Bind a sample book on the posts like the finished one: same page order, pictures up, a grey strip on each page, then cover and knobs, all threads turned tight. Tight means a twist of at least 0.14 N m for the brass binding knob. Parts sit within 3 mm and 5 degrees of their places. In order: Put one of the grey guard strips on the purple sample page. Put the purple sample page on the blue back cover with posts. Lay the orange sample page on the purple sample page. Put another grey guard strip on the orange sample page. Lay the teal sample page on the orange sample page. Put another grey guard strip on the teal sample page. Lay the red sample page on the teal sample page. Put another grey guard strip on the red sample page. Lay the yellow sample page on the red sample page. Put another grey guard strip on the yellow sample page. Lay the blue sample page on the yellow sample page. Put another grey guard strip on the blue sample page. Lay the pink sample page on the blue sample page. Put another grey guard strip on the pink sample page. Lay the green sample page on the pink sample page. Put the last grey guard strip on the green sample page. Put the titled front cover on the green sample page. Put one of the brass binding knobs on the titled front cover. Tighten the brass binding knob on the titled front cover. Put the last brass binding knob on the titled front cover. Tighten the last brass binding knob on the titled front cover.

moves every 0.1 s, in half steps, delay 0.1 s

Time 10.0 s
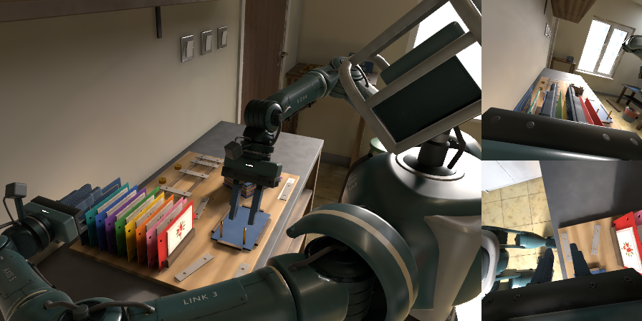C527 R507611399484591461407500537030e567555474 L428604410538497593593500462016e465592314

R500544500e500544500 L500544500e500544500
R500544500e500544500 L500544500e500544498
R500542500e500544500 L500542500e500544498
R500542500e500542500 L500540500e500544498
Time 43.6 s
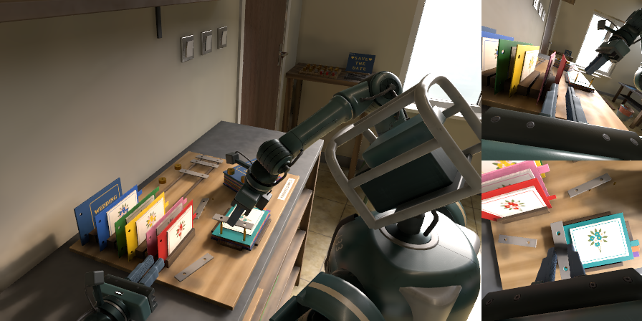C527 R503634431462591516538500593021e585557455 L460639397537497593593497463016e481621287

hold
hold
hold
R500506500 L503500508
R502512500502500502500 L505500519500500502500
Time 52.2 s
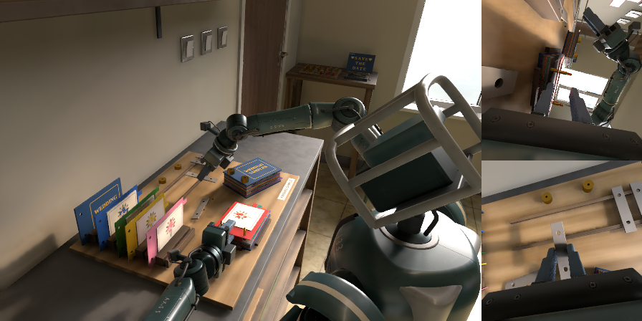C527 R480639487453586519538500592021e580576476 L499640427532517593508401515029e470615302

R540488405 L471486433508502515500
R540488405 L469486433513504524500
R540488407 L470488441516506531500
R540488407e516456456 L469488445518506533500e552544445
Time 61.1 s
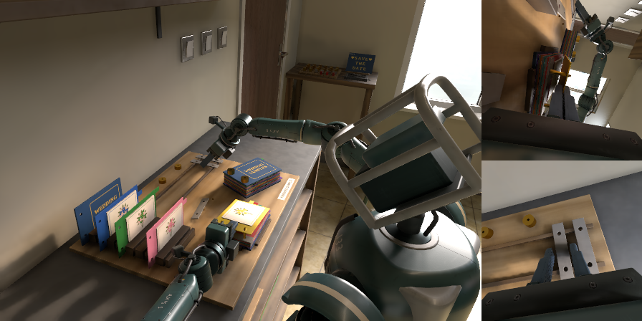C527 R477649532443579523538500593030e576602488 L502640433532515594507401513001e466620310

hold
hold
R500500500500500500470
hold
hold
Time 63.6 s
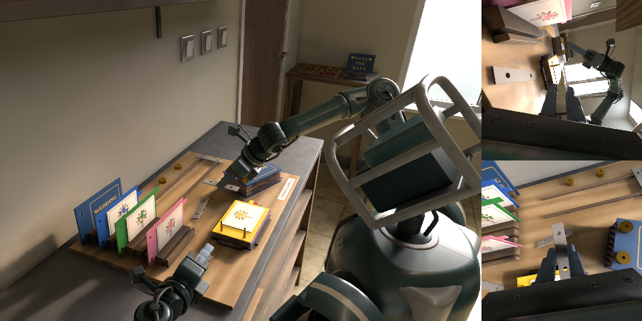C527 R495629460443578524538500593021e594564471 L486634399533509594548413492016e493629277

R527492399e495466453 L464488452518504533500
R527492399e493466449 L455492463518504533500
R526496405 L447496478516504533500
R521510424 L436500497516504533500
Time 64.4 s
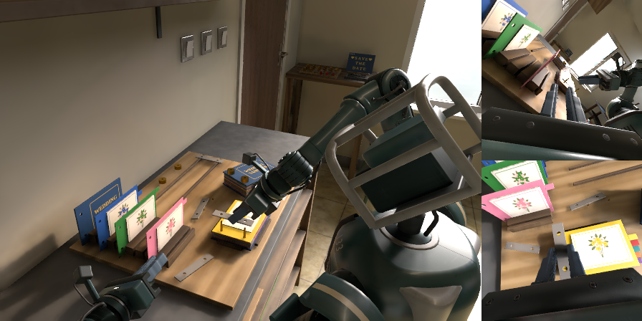C527 R503633431443578524538500592021e590555455 L461634395534503594581448472016e487625281

R500506500 L402514547518500533500e432466581
Re500500498 L402514547520500533500
L404514547520500533500e444492593
L403512545518500533500e449504602
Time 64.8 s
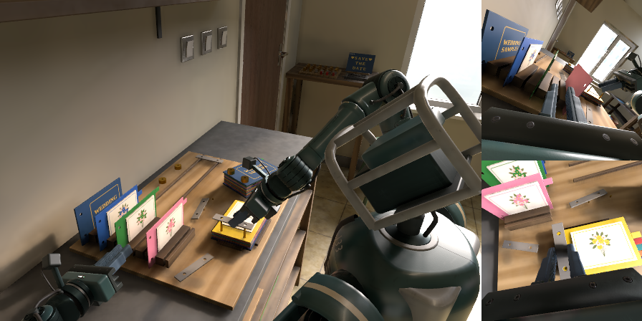C527 R503634431442578524538500593021e589555455 L437637406536499593591478465016e469616304

R500502500 L407516541516500531500e459516603
L426510536514500526500e471520591
L450508523510498518500e480518568
L474504510
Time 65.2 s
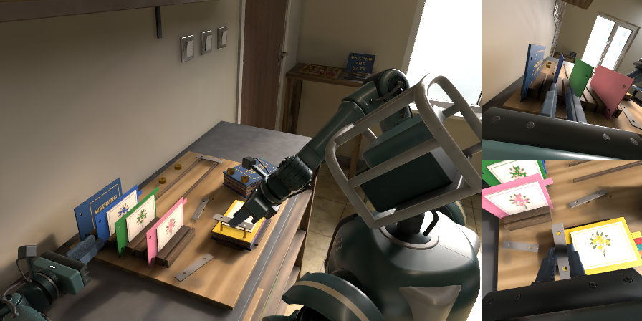C527 R503635431443578524538500593021e588555455 L421639413537496593593499463016e462620324

L492502503
L498500500500500500500
hold
hold
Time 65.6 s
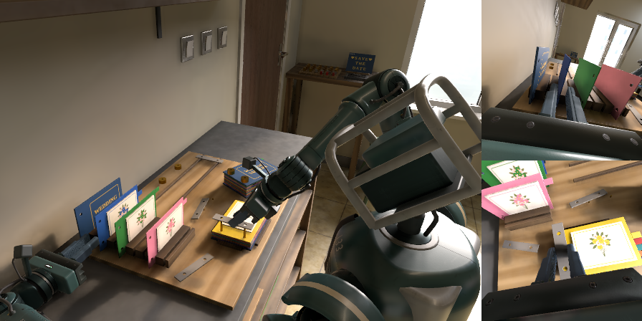C527 R503634431443578524538500593021e589555455 L420639413537496593593500463016e462620325

R500506500 L503500508
R500510500502498502500 L508500517500498502500
R500514502 L512500526
R502516500500500500500 L514498530501500504500
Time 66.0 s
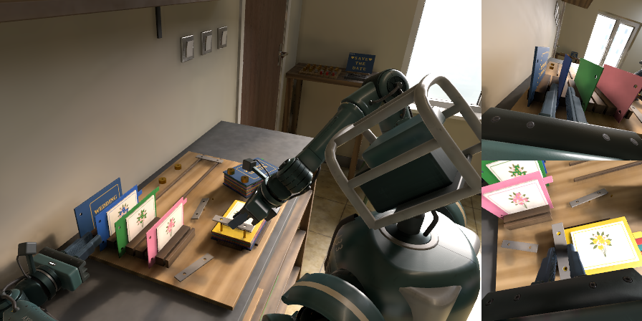C527 R503636431442578524537500593021e588555454 L421639416536497593593500464016e462620326

R500514500 L512498530
R500510500 L509500521500500502500
L505500511
hold
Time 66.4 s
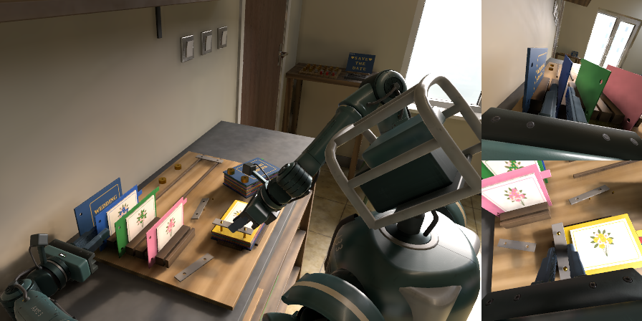C527 R503639431442578524537500593021e587556454 L423639421536497593593502464016e461620328

L500500500
L500500500500500500484
hold
hold
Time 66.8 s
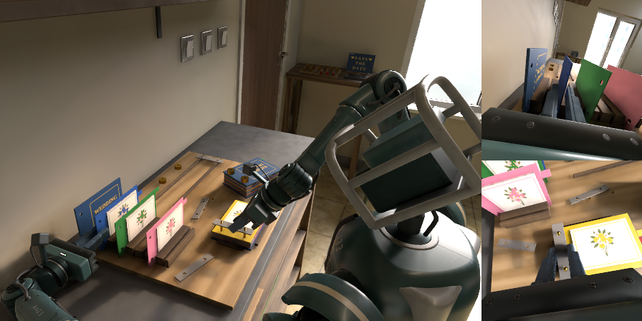C527 R503639431442578524537500593021e587556454 L423639422536497593593502464005e461620328

hold
hold
hold
R500510500
R500518500
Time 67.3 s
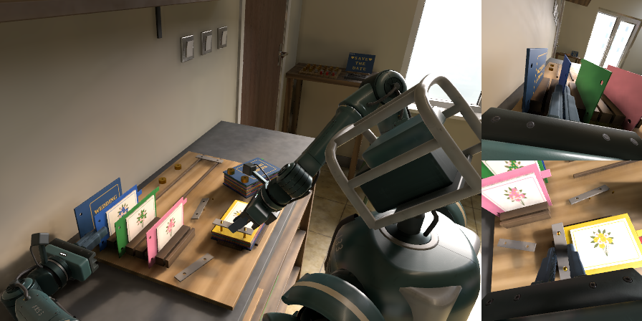C527 R503639431442578524538500593021e586556454 L423639422536497593593502464001e461620328

R500522500
R500520500 L500496500
R500512500 L500480500
R500504500500500500510 L500454500
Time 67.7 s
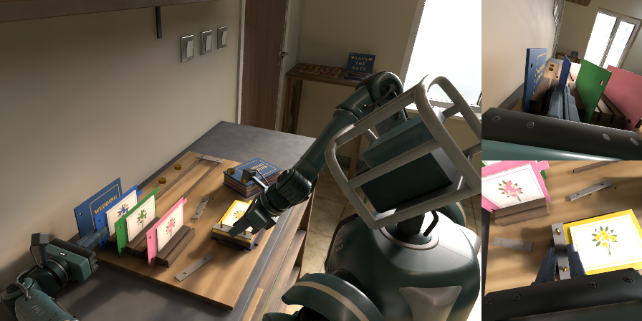C527 R503643431442578524538500593021e584556454 L423639422536497593593502464001e461620328

R502500498500500500505 L500424500
L500400500e506456489
R500500500 L502390500e507450491
R500496500 L510394499499500496500e508454489
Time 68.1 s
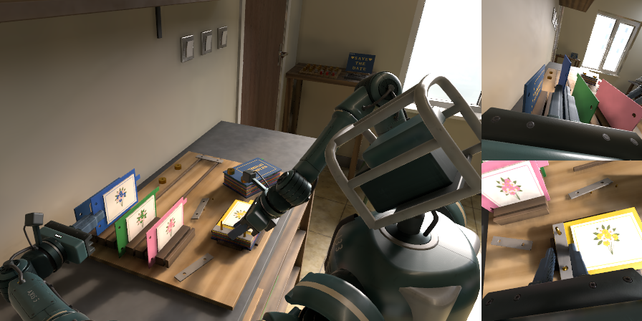C527 R503643431442578524537500593026e584557453 L423624422536497593593502464001e462614325

R500480500 L532420501492500485500
R497458504500500500504 L558452502487498476500
R495438520e536492517 L572482502484496469500
R492428539e542496528 L574504503483496465500
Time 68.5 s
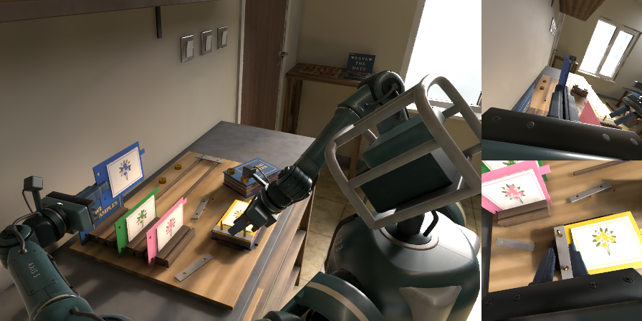C527 R503637432442578524537500593030e589555456 L432606422535498594593488465001e466605315

R486454569e534510545 L574512505483498465500
R480486594e522524556 L576514505482498467500
R479504606e518532559 L578514505482498467500e516510462
R481506606e516534555 L578512503483498465500
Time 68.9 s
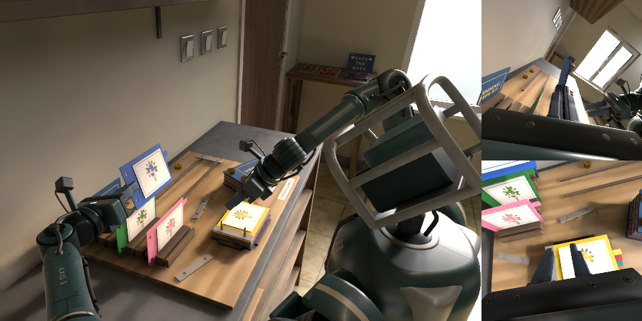C527 R500629448442578523537500593030e595560467 L448608423532502595587460471001e470605306

R479508606e513536550 L576512503481498465500
R479508604e512536546 L576512503482498467500e511508477
R479506606502500502500e510538544 L576514503482498467500e509510481
R479504604e506538541 L574514503483498465500e508506485
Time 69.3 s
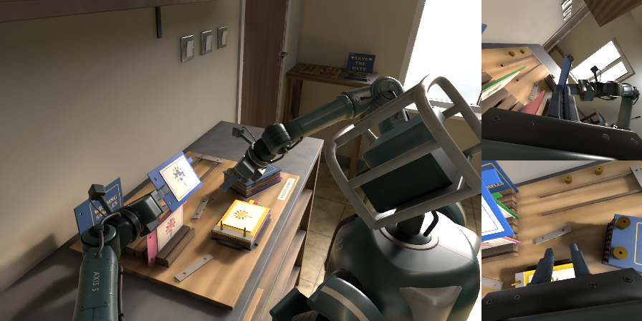C527 R496631469442578523537500593030e596566475 L463610424531505595576438479001e472606302

R481506606e503540539 L576512503483498465500e506502489
R481506604e497540534 L576512503483498465500e505498493
R479506604e492542529 L576512503481498465500e503494496
R479506604500498500500e486544526 L576512503480498467500
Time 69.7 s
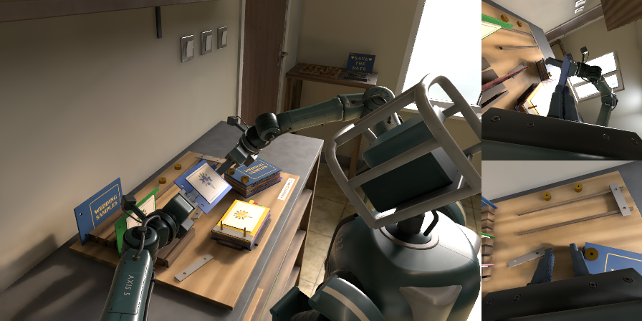C527 R492632492442578523537500593030e597575484 L480613425531509595557419489001e473607299

R479506606 L574516505483498465500
R479504604 L568522508485498465500
R479506606 L555540514485498465500
R479506602 L540554520487496466500
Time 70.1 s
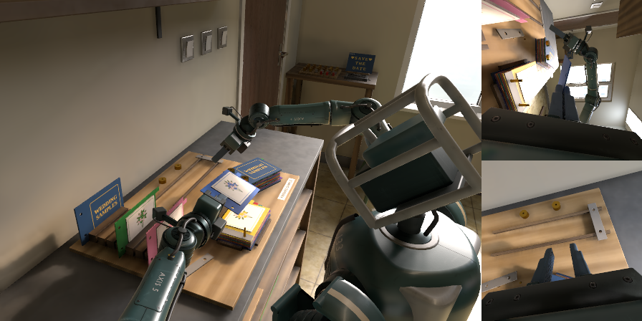C527 R487634515442578522536500593030e593585489 L496616427532513594534406502001e473604300

R481512592 L523562523490496468500
R482518580 L509562523493496475500
R487526563 L501558520495496481500
R493536535 L500548512497498490500
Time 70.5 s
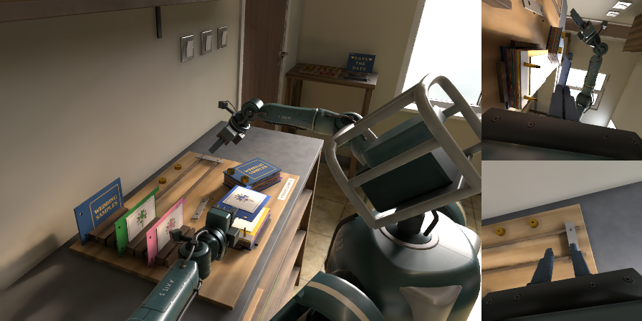C527 R483638537442579522536501593030e580599489 L502631432532513594509401511001e467615309

R498532516 L501532504
R499516506 L500516500
hold
hold
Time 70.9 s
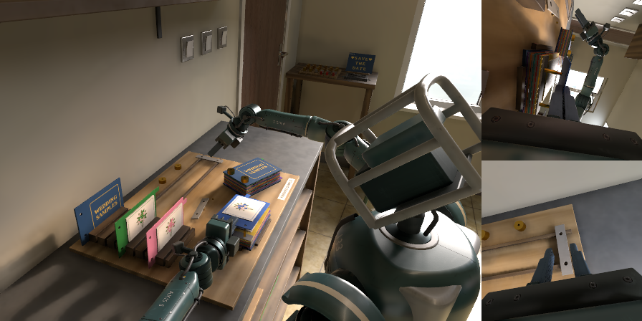C527 R483643540442578522536500593030e579602490 L502637433532513594507401511001e467620310

hold
R500514500500502500500 L500506500
R500528498 L498514500
R500532498498502500500 L498516500500500498500
